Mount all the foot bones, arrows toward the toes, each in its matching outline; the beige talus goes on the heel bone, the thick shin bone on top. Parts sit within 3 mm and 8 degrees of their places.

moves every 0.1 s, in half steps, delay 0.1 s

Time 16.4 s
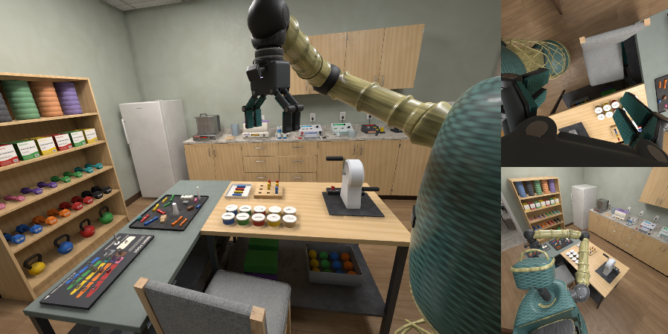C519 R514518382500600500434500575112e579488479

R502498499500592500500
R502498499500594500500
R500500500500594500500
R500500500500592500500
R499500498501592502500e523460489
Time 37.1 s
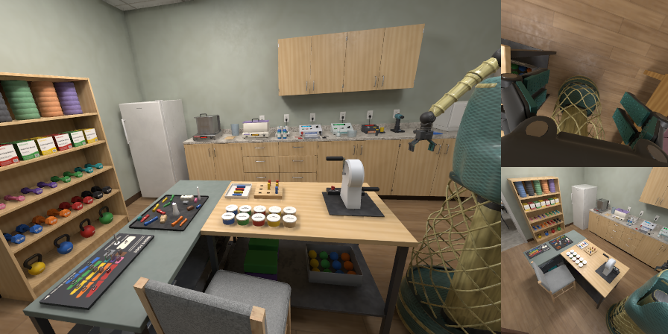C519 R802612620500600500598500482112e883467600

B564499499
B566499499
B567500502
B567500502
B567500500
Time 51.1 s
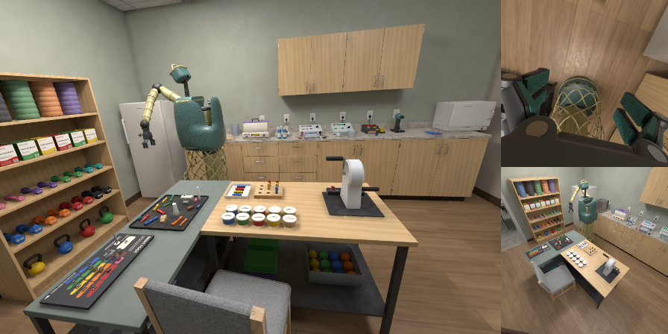C519 R232612789500600500518500598112e248467870

hold
B506500500
B519500500
B532500501
B539500501
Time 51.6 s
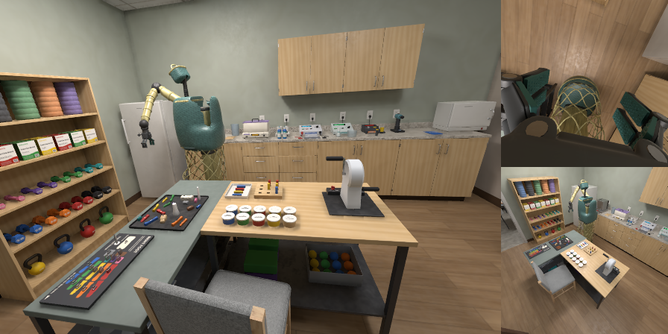C519 R227611790500600500518500598112e245467871

B539500501
B532500501
B519500501
B508500502
B506500506
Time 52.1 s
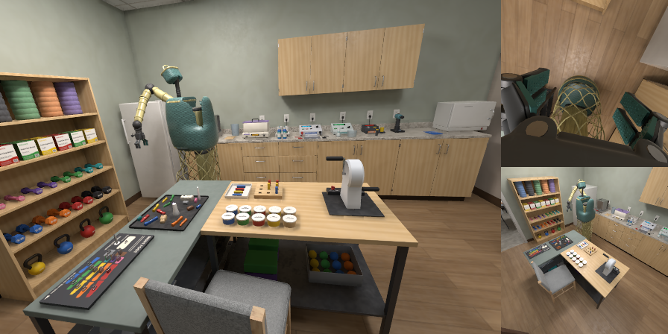C519 R211612792501600500518500598112e227468874

B509500513
B512500519
B516501526
R501500497 B521501533
B525501537
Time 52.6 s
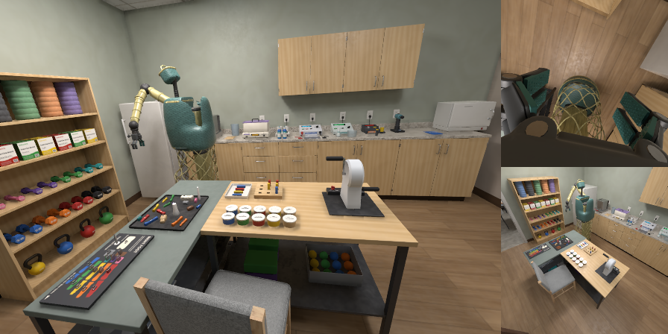C519 R204612784500600500510500599112e217467868

B529501543
B532502549
B536502555
R500500496 B539502558
B542503563
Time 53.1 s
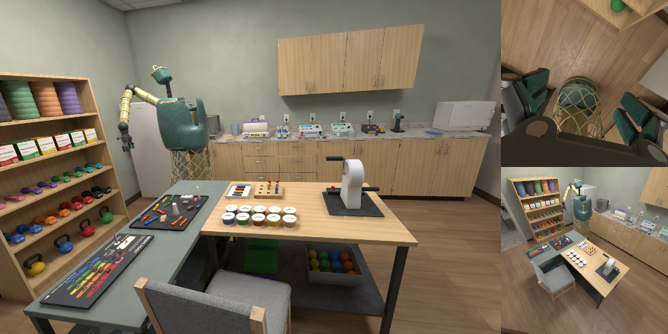C519 R190612760500600500492500600112e188467846

B545503568
B547503570
B549504574
B551504577
B553504577
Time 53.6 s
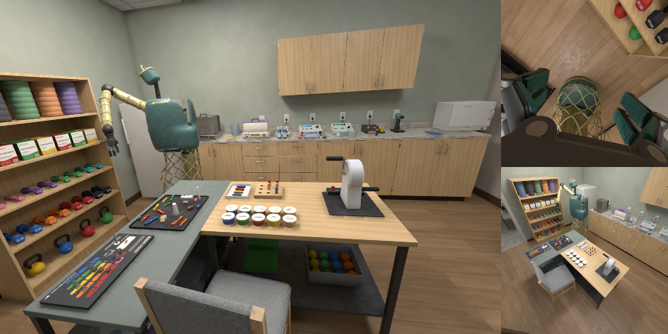C519 R178612720500600500465500594112e153468803

R501500497 B554504579
B554504581
B555504583
B555505583
B555505582
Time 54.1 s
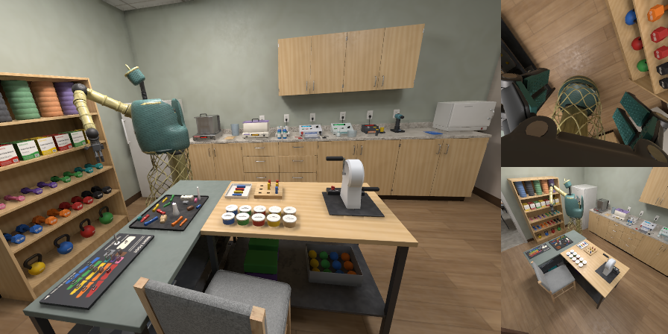C519 R178612673500600500437500578112e128468745

B554504579
B553504579
B552504579
B550504575
B548504572
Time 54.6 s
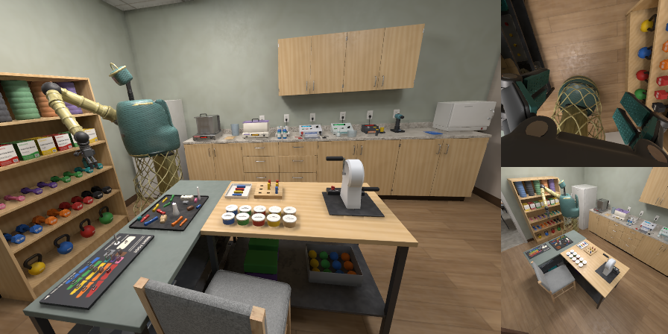C519 R192612628500600501416500555112e123468681

B546504569
B544504564
B541503560
R500500500 B537503555
B534503551
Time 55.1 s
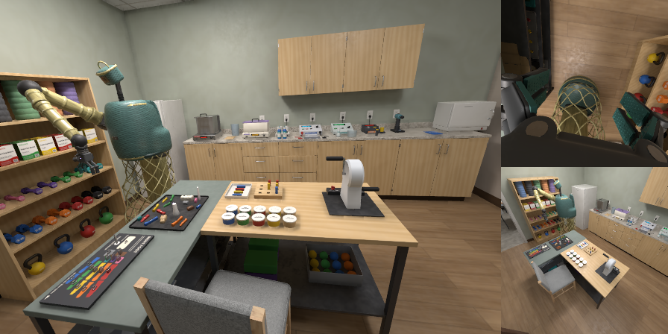C519 R214612596500600501405500532112e134468628

B531502544
B527502537
R498500501 B523502532
B520501525
R499498503 B516501519
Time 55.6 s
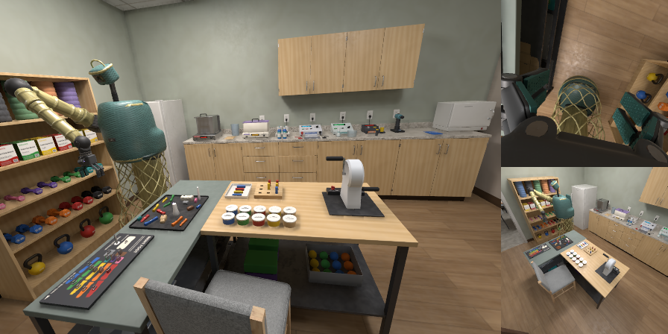C519 R232612579500600501401500515112e149468596

B511501515
B506501510
R499498503 B502501504
B503501502
B509501502
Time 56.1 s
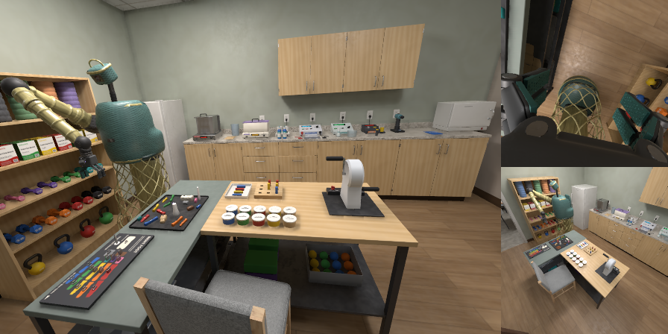C519 R236612575500600500401500512112e153468587

B516501501
B522501497
B528501494
B533500491
B539500490
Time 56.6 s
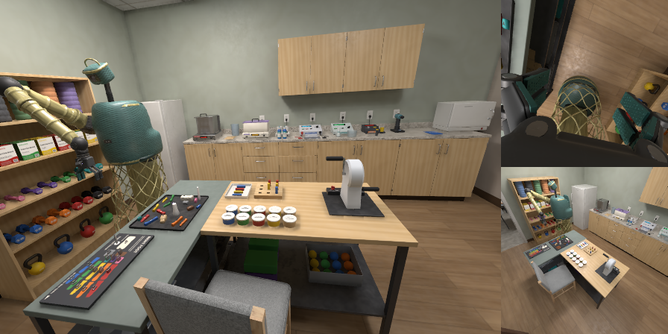C519 R237612564500600500400500510112e155467575

B545500491
B550499491
B554499491
B557499493
B560498494
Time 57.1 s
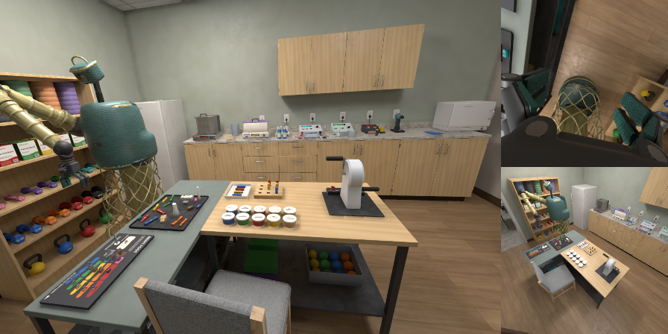C519 R234612537500600500401500510112e152467550

B563498494
B565498497
B566498499
B566498500
B566498501
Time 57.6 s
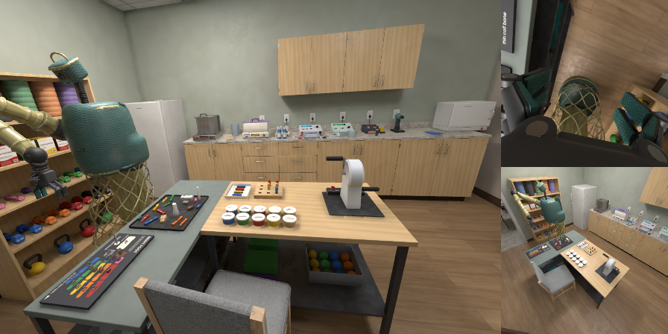C519 R229612501500600500401500512112e147467516

B565499502
B563499503
B561499502
B557499502
B554499502
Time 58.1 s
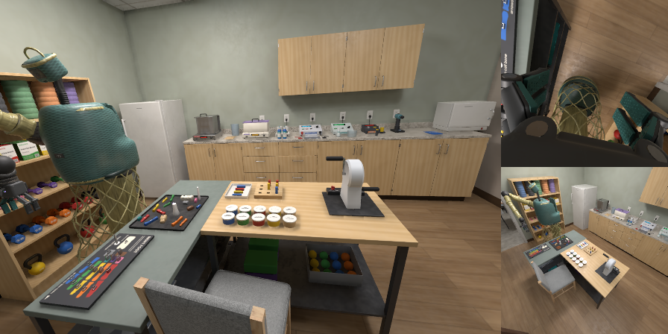C519 R225612467500600501401500512112e143468481

B550499503
B545499503
B540499502
B536499502
B530499503
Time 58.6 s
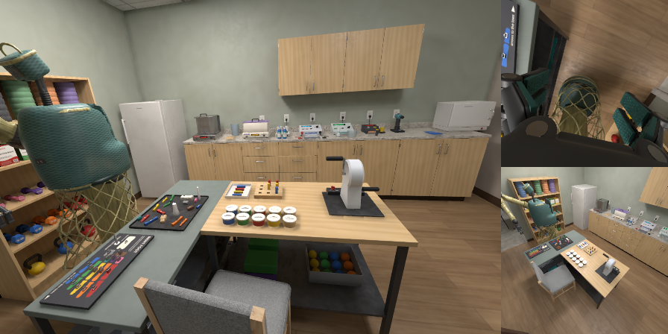C519 R222612441500600501401500512112e140468455

B523499503
B516499503
B510499502
hold
B500499504
